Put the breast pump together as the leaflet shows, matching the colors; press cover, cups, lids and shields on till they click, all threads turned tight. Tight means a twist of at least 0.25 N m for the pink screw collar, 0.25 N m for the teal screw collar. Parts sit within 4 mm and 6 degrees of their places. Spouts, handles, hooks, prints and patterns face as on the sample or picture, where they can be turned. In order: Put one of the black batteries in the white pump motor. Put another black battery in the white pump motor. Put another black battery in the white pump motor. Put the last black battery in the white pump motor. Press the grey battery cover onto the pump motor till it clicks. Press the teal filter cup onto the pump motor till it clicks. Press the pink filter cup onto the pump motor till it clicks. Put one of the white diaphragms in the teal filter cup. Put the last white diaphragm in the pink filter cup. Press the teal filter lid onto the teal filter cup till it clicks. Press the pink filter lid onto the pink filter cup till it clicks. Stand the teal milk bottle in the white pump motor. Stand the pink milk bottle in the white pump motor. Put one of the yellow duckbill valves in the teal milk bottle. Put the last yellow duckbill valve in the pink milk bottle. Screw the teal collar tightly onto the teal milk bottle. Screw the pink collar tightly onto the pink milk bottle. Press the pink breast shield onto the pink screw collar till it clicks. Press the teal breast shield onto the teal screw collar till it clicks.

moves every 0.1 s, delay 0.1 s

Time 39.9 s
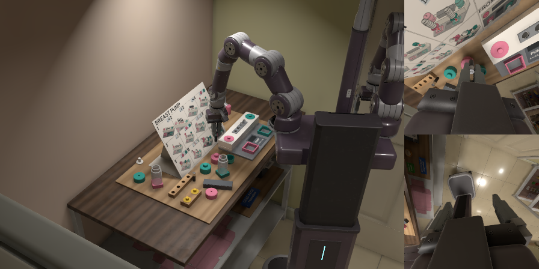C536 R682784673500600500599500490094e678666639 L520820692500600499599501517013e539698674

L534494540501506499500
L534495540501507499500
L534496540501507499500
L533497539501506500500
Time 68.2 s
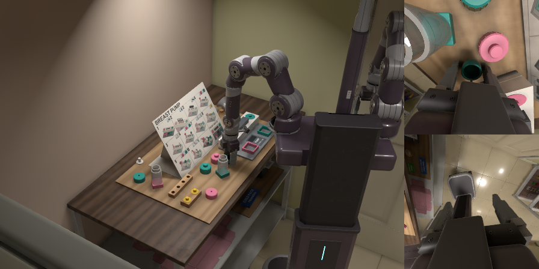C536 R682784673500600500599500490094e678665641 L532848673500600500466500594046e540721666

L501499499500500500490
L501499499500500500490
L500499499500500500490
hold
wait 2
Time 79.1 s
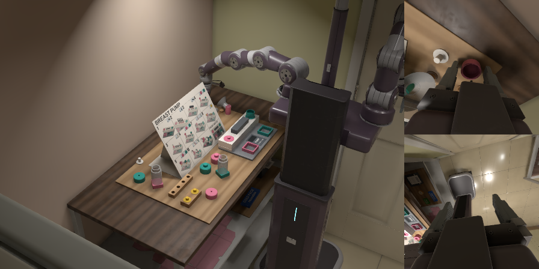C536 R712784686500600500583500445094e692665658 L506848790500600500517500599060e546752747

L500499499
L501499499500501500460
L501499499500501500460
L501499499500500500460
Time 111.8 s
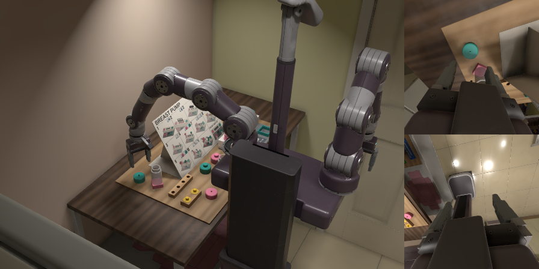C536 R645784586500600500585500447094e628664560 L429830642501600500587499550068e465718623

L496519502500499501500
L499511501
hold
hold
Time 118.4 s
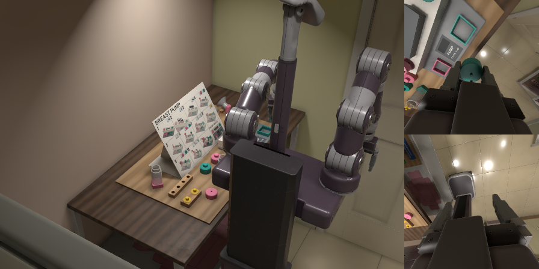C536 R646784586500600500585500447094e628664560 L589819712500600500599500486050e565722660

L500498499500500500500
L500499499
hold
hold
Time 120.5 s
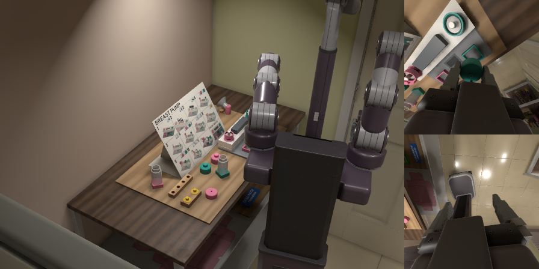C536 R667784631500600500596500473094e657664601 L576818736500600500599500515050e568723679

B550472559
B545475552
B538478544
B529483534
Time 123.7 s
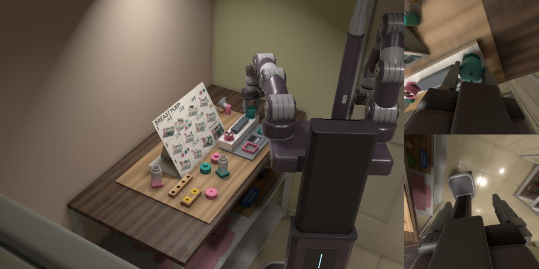C536 R673784665500600500600500493094e670664634 L563829750500600500594500535052e567731693

L501508498
L501511498
L500514498
L500514499
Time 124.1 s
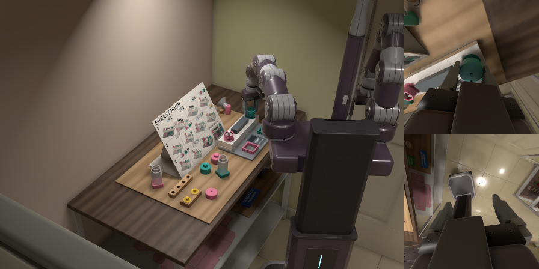C536 R673784664500600500600500493094e670664634 L563830750500600500594500535052e567734693

hold
hold
L501510499
L501507499
L501504499
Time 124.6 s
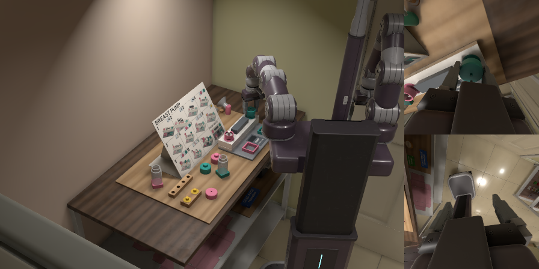C536 R673784665500600500600500493094e670664634 L563830750499600501594500535052e567733693

L501502499500500499510
hold
L500500499
L500498498500500500500
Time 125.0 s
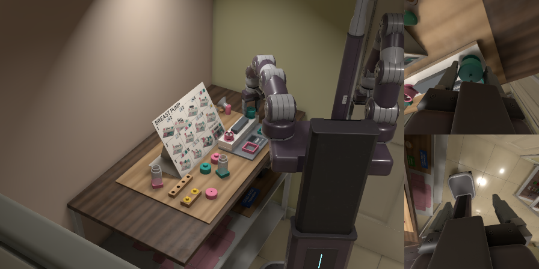C536 R673784666500600500600500493094e670664634 L563831750500600500594500535062e567733693

L500496497
L500490498
L500483499
L499476497
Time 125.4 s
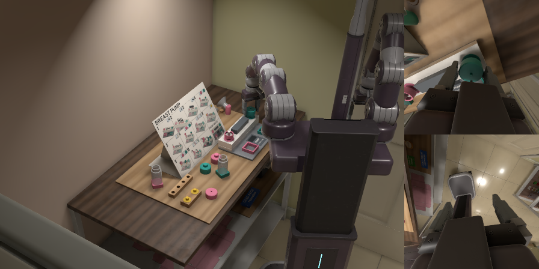C536 R673784665500600500600500493094e670664634 L563828750500600500594500535062e567729693

L496472493500499500500
L488479477500497500500
L479488462500496500500
L474495454499495500500
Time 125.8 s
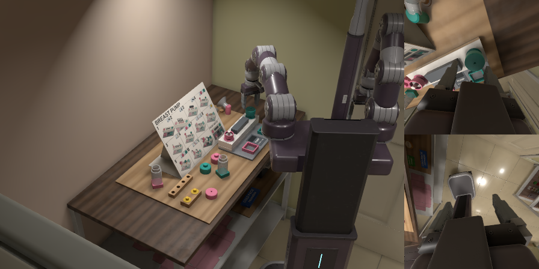C536 R673784665500600500600500493094e670664634 L558819741500600501592499538062e564714689

L473498452499494500506
L474500452499494500500
L474501452499495500500
L475502452499495500500
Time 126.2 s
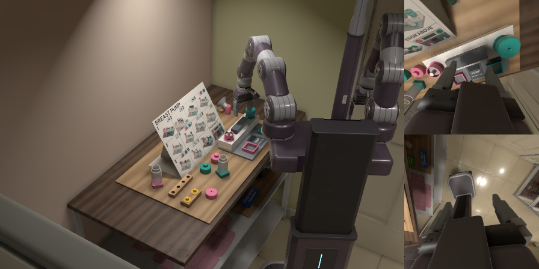C536 R673784665500600500600500493094e670664634 L548818723501600501589499545068e556704681

L476502451499494500500
L476501450499494501500
L476501450500494501500
L478501450500495500500
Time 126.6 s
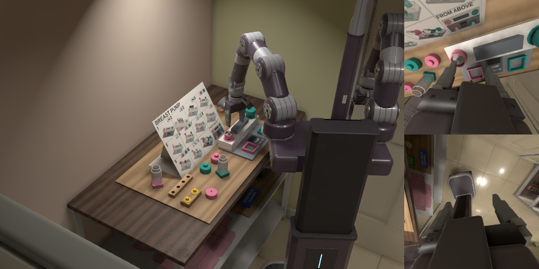C536 R673784665500600500600500493094e670664634 L537819702500600501585499552068e547698673

L478501450499495500500
L479501450499494500500
L480502449499494501500
L481502448499495501500
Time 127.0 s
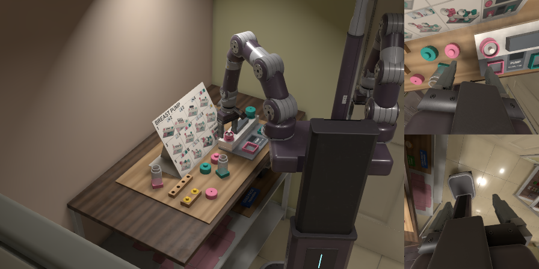C536 R673784665500600500600500493094e670664634 L527820681501600501580499559068e537695663

L481501448499495500500
L482501448499494500500
L483501447499494500500
Re500500501 L484502447500494501500e483501461
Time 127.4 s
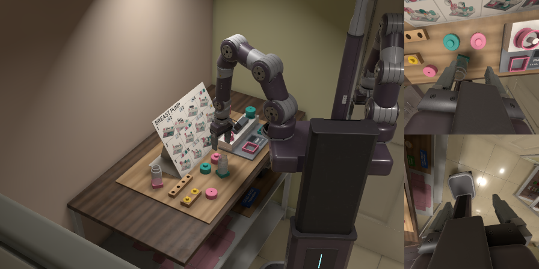C536 R673784665500600500600500493094e670664634 L519820659501600500575499566068e527694649

Re500500502 L486503446500495501500e487503457
Re500500502 L487505446500495500500e487506457
Re500500502 L488510447500494500500e486510458
Re500500502 L489519451500495500500e487519461
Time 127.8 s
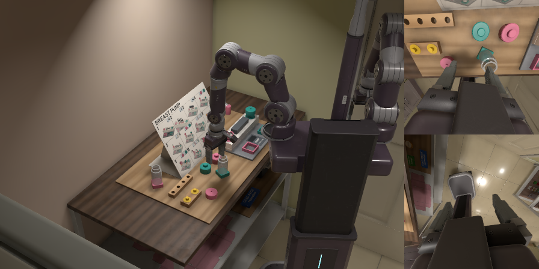C536 R673784665500600500600500493094e670664635 L512822637500600500570499572068e523696630

Re500500502 L491527456500496500500e487527465
Re500500502 L494529462500496500500e489529470
Re500500502 L496527470500497501500e491527476
L498522481500498501500
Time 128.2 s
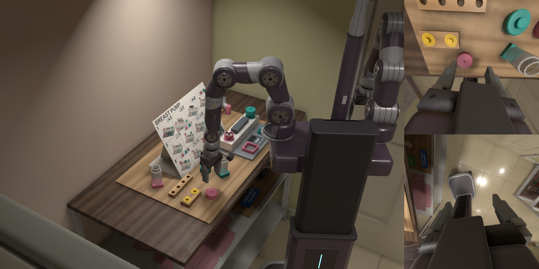C536 R673784665500600500600500493094e670663635 L508833619501600501565499576068e519708617

L500515490
L500508495
hold
hold
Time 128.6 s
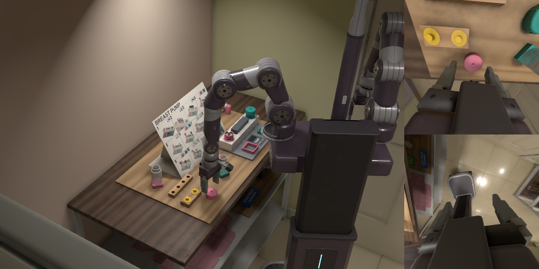C536 R673784665500600500600500493094e670663635 L508839615501600501564499577068e519712615

L501499500
hold
hold
hold
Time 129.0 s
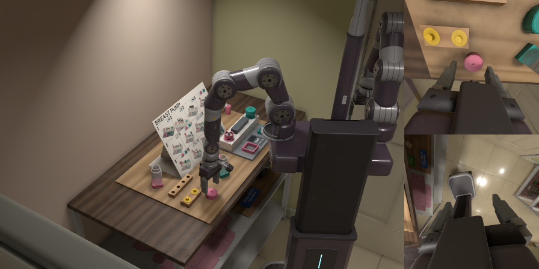C536 R673784665500600500600500493094e670663635 L508839615500600501564499577068e519712615

hold
L501500501
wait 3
L503506501
L505513502
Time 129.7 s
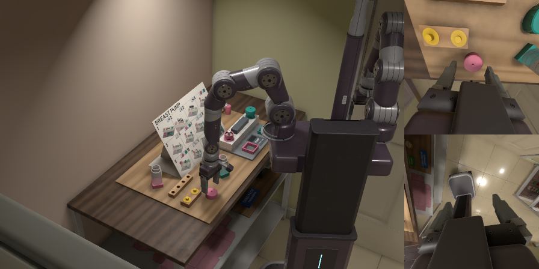C536 R673784665500600500600500493094e670663635 L508839616500600501564499577068e519713615

L504517501
L502518500
L501516500499499501500
L501512500
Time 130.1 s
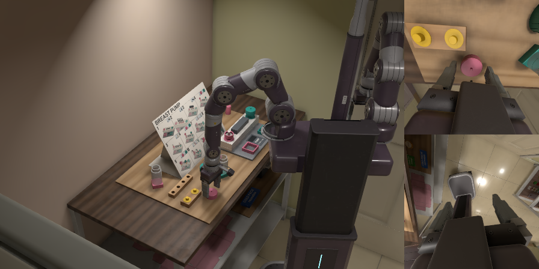C536 R673784665500600500600500493094e670663635 L509847616500600500564499577068e518721616

L501507500500500500500
hold
hold
L501498500500500500478
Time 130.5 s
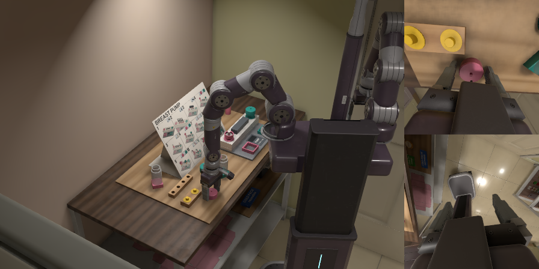C536 R673784665500600500600500493094e670663635 L509850616500600500564500577068e517723616

hold
hold
hold
hold
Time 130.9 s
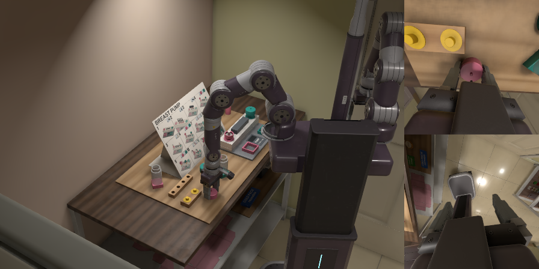C536 R673784665500600500600500493094e670663635 L509850616500600500564500577050e517723616

L501499500500500500495
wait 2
L501492500
L501483501
L502474509
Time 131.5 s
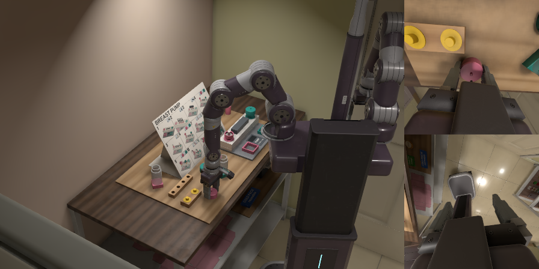C536 R673784665500600500600500493094e670663635 L509847617500600500564500577050e517719616

L504468519
L505462527
L505459531
L506461535
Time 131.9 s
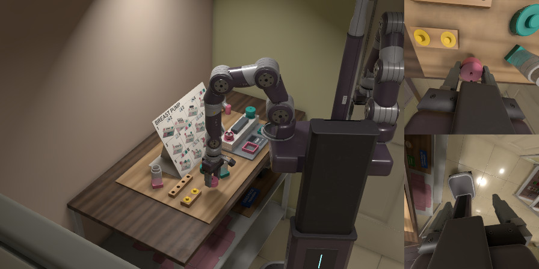C536 R673784665500600500600500493094e670663635 L510833625500600499564501577050e518703626

L507465539
L508476544
L508486549
L509493552
